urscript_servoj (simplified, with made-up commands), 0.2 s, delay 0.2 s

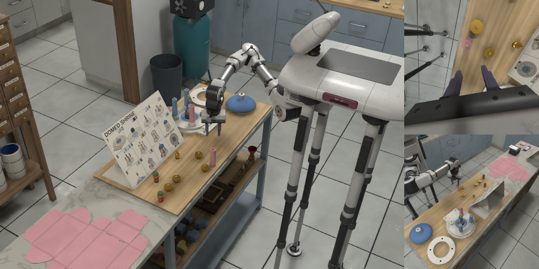R joints 34 109 -81 131 -70 84 -24, 525 197 170, 0 -1 -100, 86 51 -1, 44. Torso joints 666. Base. Camera -306 1683 1477, 41 -68 -61, -86 -52 0
servoj([0.6016, 1.9046, -1.4150, 2.2931, -1.2150, 1.4687, -0.4106])
rq_move(153)
set_torso([0.666])
set_base([0.000, 0.000, 0.0000])

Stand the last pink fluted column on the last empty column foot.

servoj([0.4351, 1.8545, -1.4541, 2.2949, -1.2768, 1.4712, -0.2389])
set_base([0.000, 0.000, -0.0001])
